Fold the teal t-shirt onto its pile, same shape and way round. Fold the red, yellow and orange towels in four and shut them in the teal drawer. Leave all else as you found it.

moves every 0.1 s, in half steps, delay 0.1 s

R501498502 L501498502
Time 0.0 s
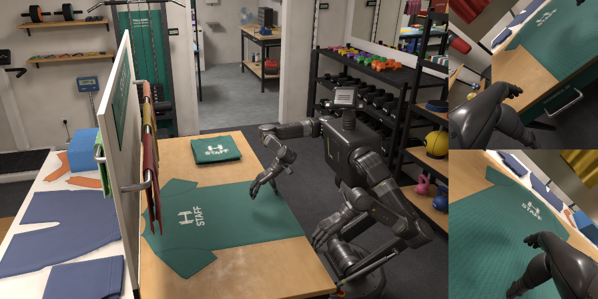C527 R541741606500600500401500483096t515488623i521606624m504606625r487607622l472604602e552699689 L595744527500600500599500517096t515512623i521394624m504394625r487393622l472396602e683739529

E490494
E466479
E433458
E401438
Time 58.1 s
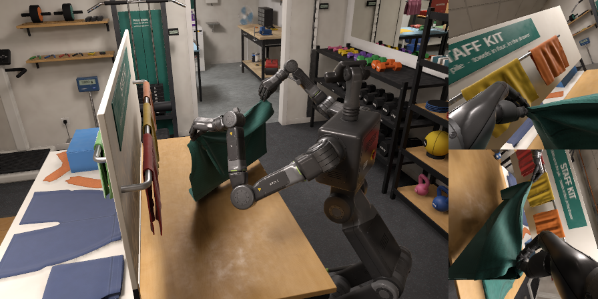C527 R550661724462588527428490431000t515538625i521551626m508551626r488547622l473549610e637670710 L465661604457585531582551473000t513452624i522443627m503454625r488453622l472451610e514697538

E398505
E430503
hold
hold
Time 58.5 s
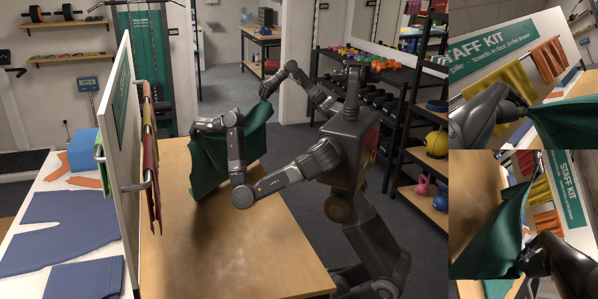C527 R550661724462588527428490431000t515538625i521551626m508551626r488547622l473549610e637670710 L465661604457585531582551473000t513452624i522443627m503454625r488453622l472451610e514697538

hold
hold
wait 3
E504500
E520500
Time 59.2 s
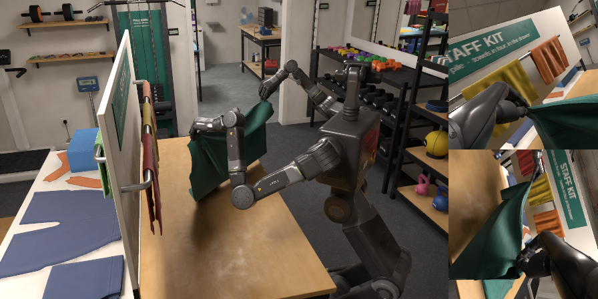C527 R550661724462588527428490431000t515538625i521551626m508551626r488547622l473549610e637670710 L465661604457585531582551473000t513452624i522443627m503454625r488453622l472451610e514697538

E546500
E577500
E607500
E631500
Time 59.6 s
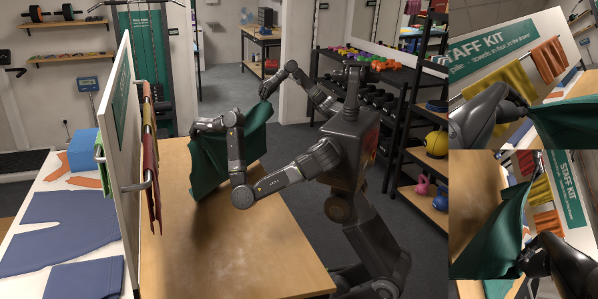C527 R550661724462588527428490431000t515538625i521551626m508551626r488547622l473549610e637670710 L465661604457585531582551473000t513452624i522443627m503454625r488453622l472451610e514697538

E648500
E657500
E656500
E646500
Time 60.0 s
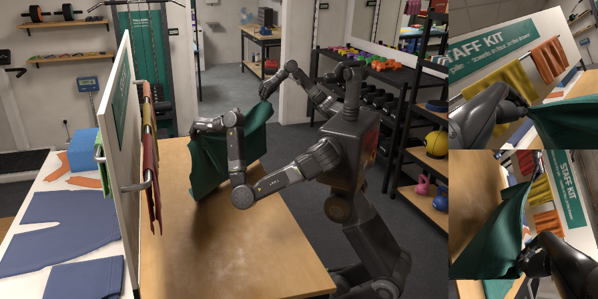C527 R550661724462588527428490431000t515538625i521551626m508551626r488547622l473549610e637670710 L465661604457585531582551473000t513452624i522443627m503454625r488453622l472451610e514697538

E628500
E602500
E571500
hold
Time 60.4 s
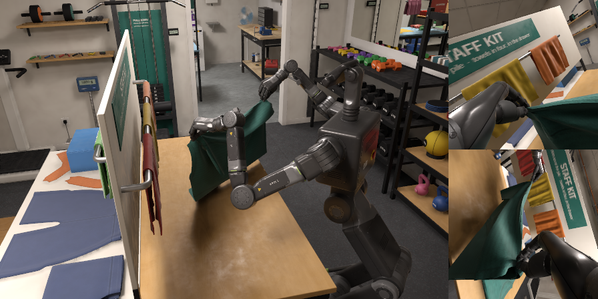C527 R550661724462588527428490431000t515538625i521551626m508551626r488547622l473549610e637670710 L465661604457585531582551473000t513452624i522443627m503454625r488453622l472451610e514697538

hold
hold
hold
hold
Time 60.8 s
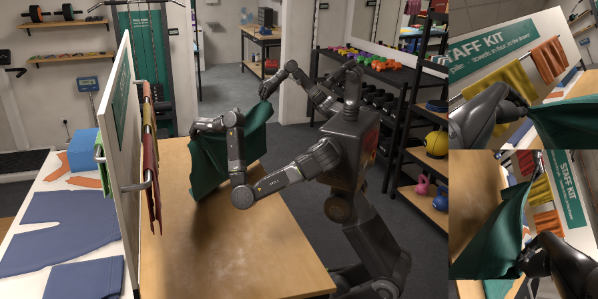C527 R550661724462588527428490431000t515538625i521551626m508551626r488547622l473549610e637670710 L465661604457585531582551473000t513452624i522443627m503454625r488453622l472451610e514697538

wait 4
B499496502
B498491505
B498486508
B497482511
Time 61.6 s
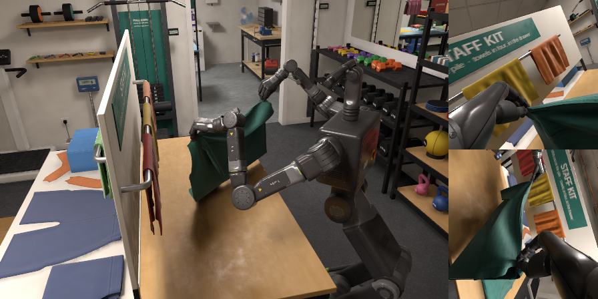C527 R550661724462588527429490431000t515538625i521551626m508551626r488547622l473549610e637670711 L466661603457585531582551474000t513452624i522443627m503454625r488453622l472451610e516697538

B496477514
B495472516
B494467519
R504498502 B493463522
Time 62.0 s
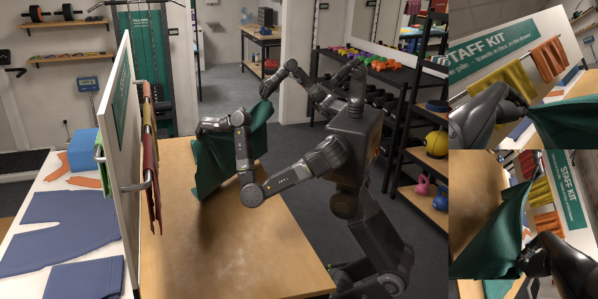C527 R552661729461588525431490428000t515538625i521551626m508551626r488547622l473549610e639670719 L472661604456585529583551477000t513452624i522443627m503454625r488453622l472451610e525697541

B493459524
B493455526
B492451529
B491449530
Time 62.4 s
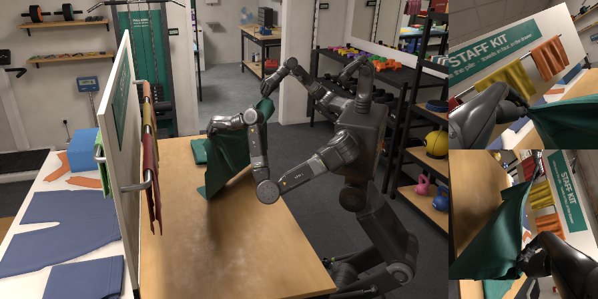C527 R554661736459588522437490423000t515538625i521551626m508551626r488547622l473549610e642670733 L484661606454585526584551484000t513452624i522443627m503454625r488453622l472451610e541697547

B491445532
B491442534
B490440536
B490438536
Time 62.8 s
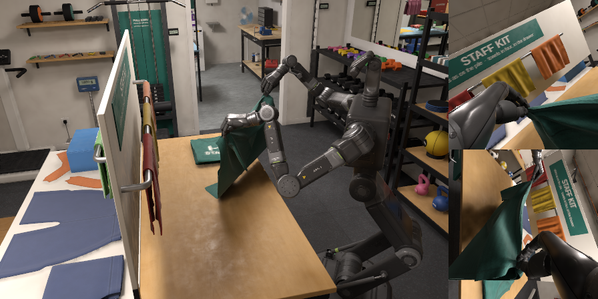C527 R556661746457588518445490417000t515538625i521551626m508551626r488547622l473549610e643670752 L499661610451585521586551492000t513452624i522443627m503454625r488453622l472451610e561697557

B490436537
B490435538
B490433539
B489432540
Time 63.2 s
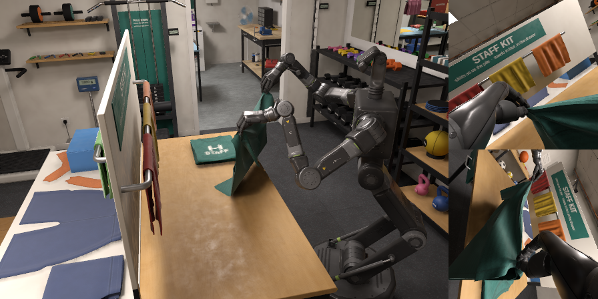C527 R557661759455588513455490411000t515538625i521551626m508551626r488547622l473549610e643670774 L516661617449585515586551502000t513452624i522443627m503454625r488453622l472451610e584697571

B489432540
B490432540
B490433539
B489433539
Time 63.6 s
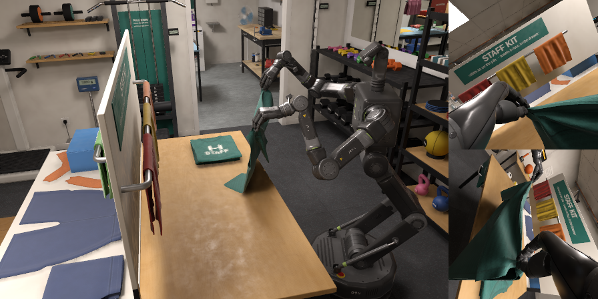C527 R557661772454588507466490407000t515538625i521551626m508551626r488547622l473549610e640670797 L534660627448585509585551512000t513452624i522443627m503454625r488453622l472451610e606697589

B490435538
B490437537
B490439536
B490440535
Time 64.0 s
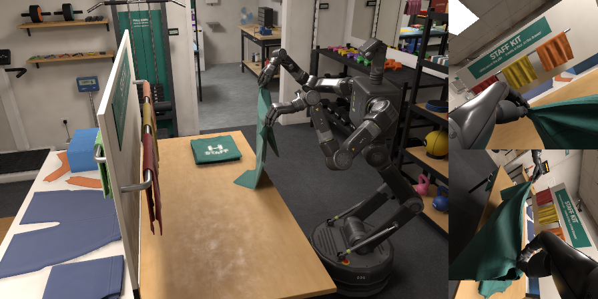C527 R554661785453588502477490403000t515538625i521551626m508551626r488547622l473549610e635670819 L549660638447585502583551522000t513452624i522443627m503454625r488453622l472451610e626697609

B491444533
B491447532
B492450530
B492452528
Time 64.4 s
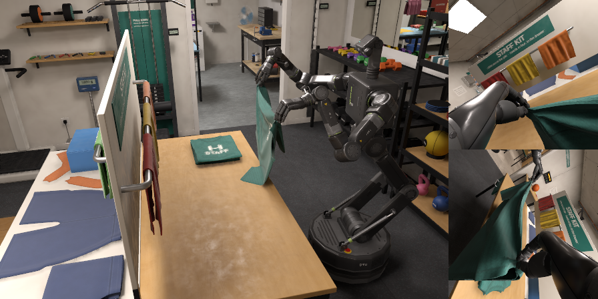C527 R551661796453588497487490401000t515538625i521551626m508551626r488547622l473549610e628670838 L561660649447585497580551531000t513451624i522443627m503454625r488453622l472451610e641697627

B493456525
B493461523
B494465521
B495469518
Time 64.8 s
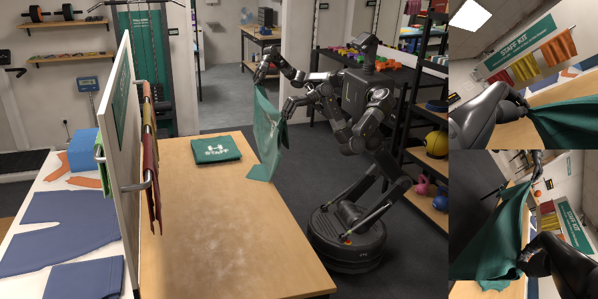C527 R548661804454588493495490401000t515538625i521551626m508551626r488547622l473549610e621670852 L570660658448585493578551537000t513451624i522443627m503454625r488453622l472451610e651697643

B496474515
B496479513
B497483510
B497488507
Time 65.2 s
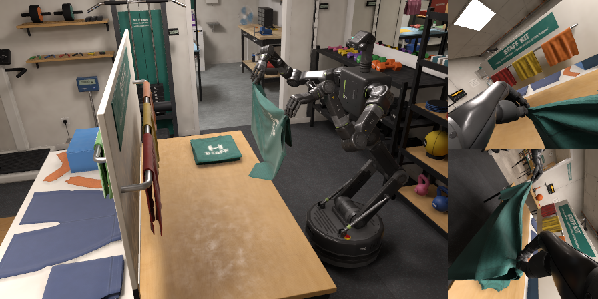C527 R546661808454588491500490401000t515538625i521551626m508551626r488547622l473549610e616670860 L574661664448585490576551541000t513451624i522443627m503454625r488453622l472451610e656697653

B498493504
hold
hold
hold
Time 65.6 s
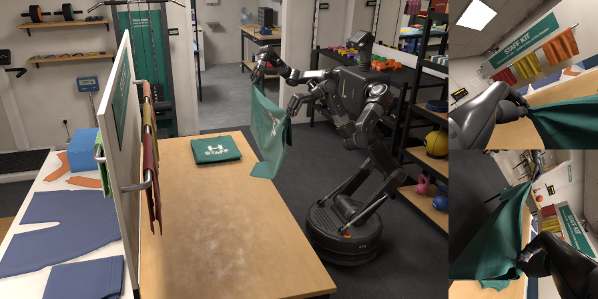C527 R546661810454588490502490401000t515538625i521551626m508551626r488547622l473549610e615670863 L576660665448585489575551542000t513451624i522443627m503454625r488453622l472451610e658697656

hold
hold
hold
hold
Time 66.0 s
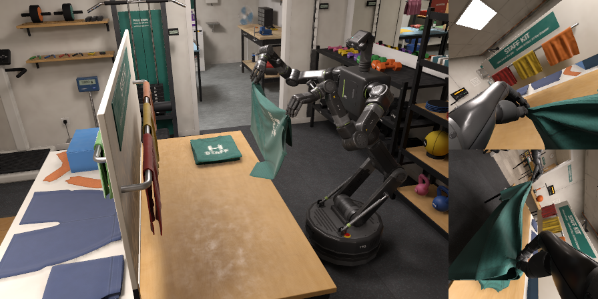C527 R545661809454588490501490401000t515538625i521551626m508551626r488547622l473549610e615670863 L576661665448585489575551542000t513451624i522443627m503454625r488453622l472451610e658697656

hold
hold
hold
hold
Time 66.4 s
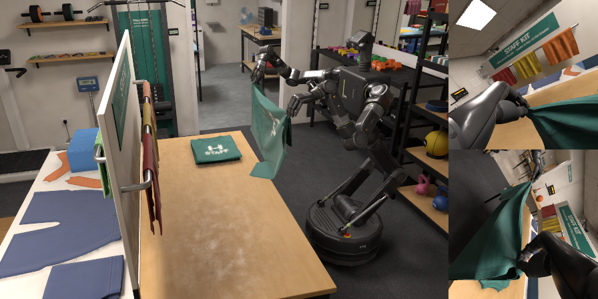C527 R545661809454588490501490401000t515538625i521551626m508551626r488547622l473549610e615670863 L576661665448585489575551542000t513451624i522443627m503454625r488453622l472451610e658697656

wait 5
R502506498 L502508498500500498500
R502518498500500498500 L504518499
R502526498501500496500 L505526497501500496500
R502528500501498496500 L505526497501498494500
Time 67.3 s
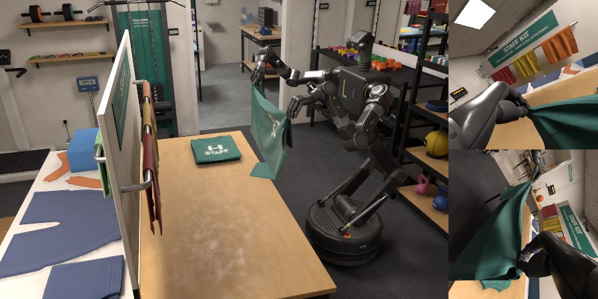C527 R545664809455589490501490401000t515538625i521551626m508551626r488547622l473549610e615672863 L576664665449586490576550542000t513451624i522443627m503454625r488453622l472451610e659698656

R502532500501498496500 L505532497501498494500
R502534498501500496500 L505536497501500494500
R502538498501500494500 L505538495502500492500
R502540498501498494500 L507540495502498492500
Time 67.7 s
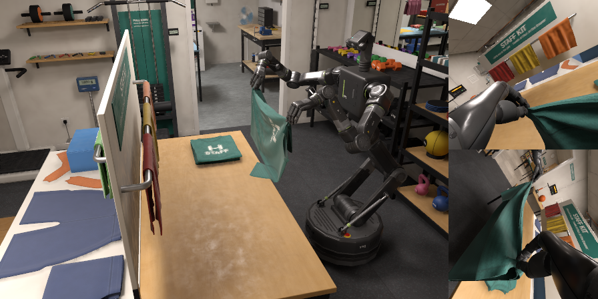C527 R545671809458590491502491400000t515538625i521551626m508551626r488547622l473549610e616675864 L577671664453588490578546543000t513451624i522443627m503454625r488453622l472451610e662701656

R502544498503498495500 L507544495502498492500
R503544496503498495500 L505544497502498492500
R503544496501498494500 L505544495502498492500
R502544498501500494500 L505546495502500492500
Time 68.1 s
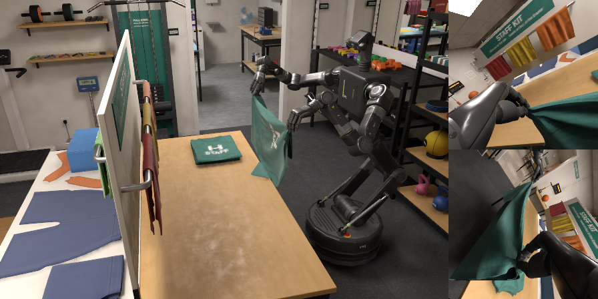C527 R546681808462592492503492400000t515538625i521551626m508551626r488547622l473549610e617679864 L578681664459591491580541545000t513451624i522443627m503454625r488453622l472451610e665705657

R502544498501500496500 L507544495502500492500
R502542498501498496500 L507542497502498492500
R500538500501498494500 L505540497502498492500
R500536500 L505538497501500494500
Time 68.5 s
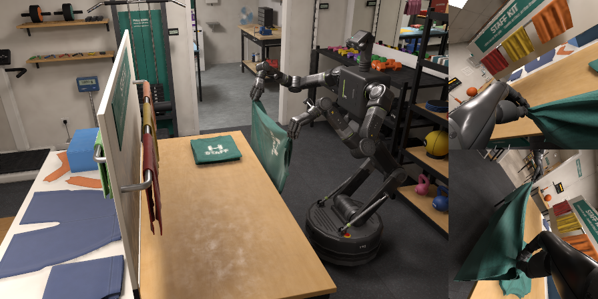C527 R546691808466594492503492400000t515538625i521551626m508551626r488547622l473549610e619683864 L579691663464593491582535546000t513451624i522443627m503454625r488453622l472451610e669708657

R502534498503500496500 L505534497501500494500
R502530498503500496500 L505530497501498494500
R502526498501500496500 L505526497501498494500
R502522498 L505522497501500496500
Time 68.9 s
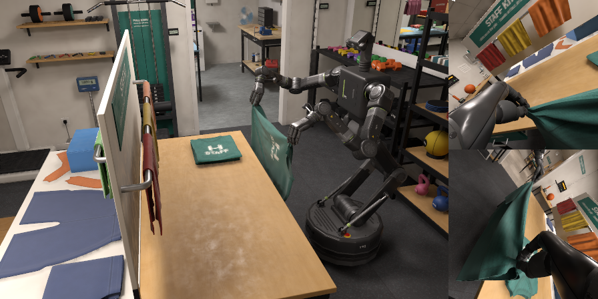C527 R546698808469595493503494400000t515538625i521551626m508551626r488547622l473549610e620685863 L580698662469595492583531546000t513451624i522443627m503454625r488453622l472451610e672711658

L504510499
hold
R502496500500498500500
hold
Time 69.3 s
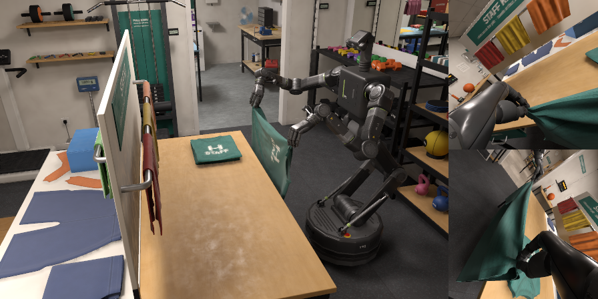C527 R546701808470595493503493400000t515538625i521551626m508551626r488547622l473549610e620687863 L580701662470595493583530546000t513451624i522443627m503454625r488453622l472451610e673712658

hold
hold
hold
hold
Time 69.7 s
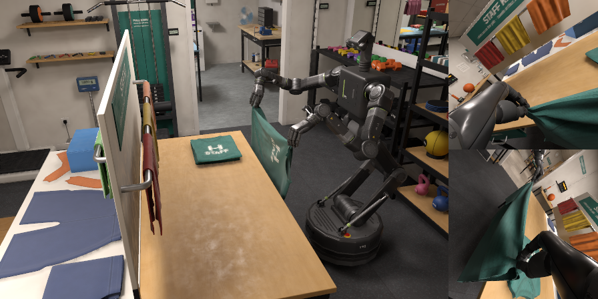C527 R546701808470595493504493400000t515538625i521551626m508551626r488547622l473549610e620686863 L580701662470595493583530546000t513451624i522443627m503454625r488453622l472451610e673712658

hold
hold
hold
hold
hold
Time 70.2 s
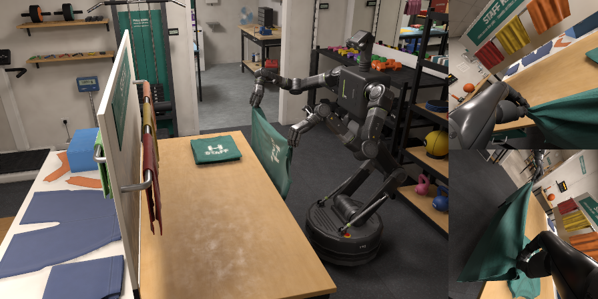C527 R546701808470595493504493400000t515538625i521551626m508551626r488547622l473549610e620686863 L580701662470595493583530546000t513451624i522443627m503454625r488453622l472451610e673712658

hold
hold
hold
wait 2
R500508498 L500508498
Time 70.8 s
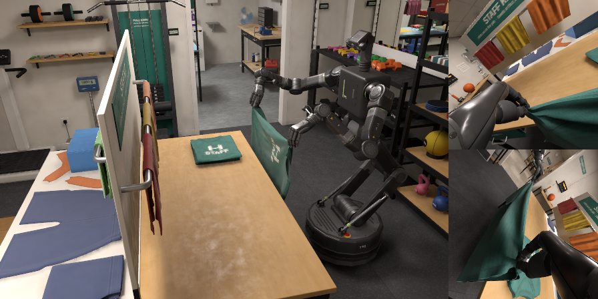C527 R546701808470595493504493400000t515538625i521551626m508551626r488547622l473549610e620686863 L580701662470595493583530546000t513451624i522443627m503454625r488453622l472451610e673712658

R498518498 L498518498500500498500
R498526498 L496526499
R496528499 L494528499500502498500
R494532499 L494534499500502498500
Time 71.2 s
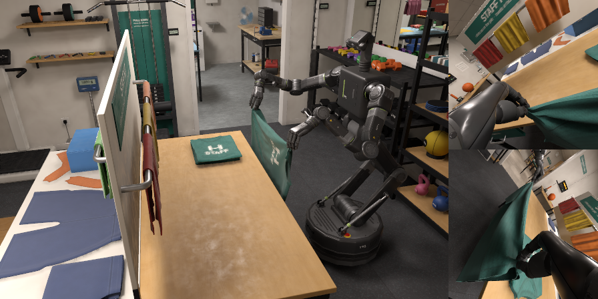C527 R545705808470595493504493400000t515538625i521551626m508551626r488547622l473549610e620688862 L579705662471595493584529546000t513451624i522443627m503454625r488453622l472451610e674713658

R494536499 L495538497500502498500
R495538497 L493540496500502498500
R493542496 L493540496500502498500
R493542496 L494542499501502496500
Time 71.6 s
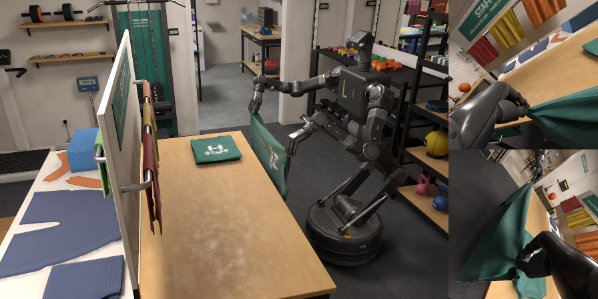C527 R543714807470595493504493400000t515538625i521551626m508551626r488547622l473549610e621691861 L577714661473596494585527545000t514451624i522443627m503454625r488453622l472451610e677715660

R492540498 L492542498
R494540499 L492540498498502498500
R494538499 L495538497498502498500
R494534499 L495534497500502498500
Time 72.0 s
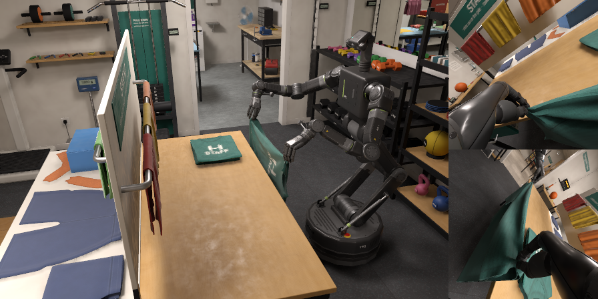C527 R541723807470595493504493400000t515538625i521551626m508551626r488547622l473549610e622694859 L575723661475597494586525543000t514451624i522443627m503454625r488453622l472451610e678717661

R496530499 L494530499500502498500e504502499
R496526497 L496526499
R496522497 L498520498
L500512498
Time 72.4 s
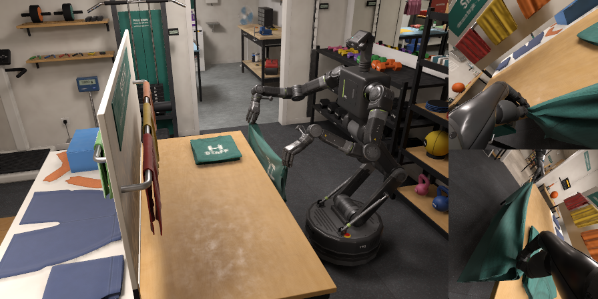C527 R540730806470595493504493400000t515538625i521551626m508551626r488547622l473549610e622696857 L574730661476597494587524543000t514451624i522443627m503454625r488453622l472451610e679718662

hold
hold
hold
R502498500
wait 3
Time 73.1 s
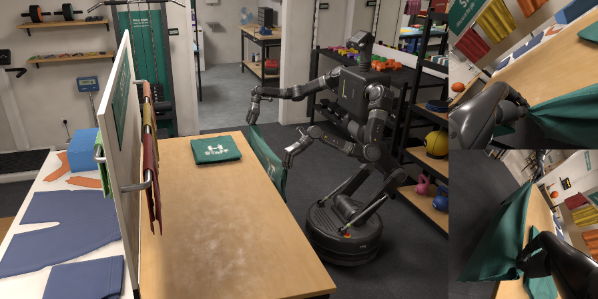C527 R539731806470595493504493400000t515538625i521551626m508551626r488547622l473549610e622697857 L574731661476597494587524543000t514451624i522443627m503454625r488453622l472451610e680718662

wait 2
B504500500
B512500500
B522501500
L494502499500502498500 B531501500
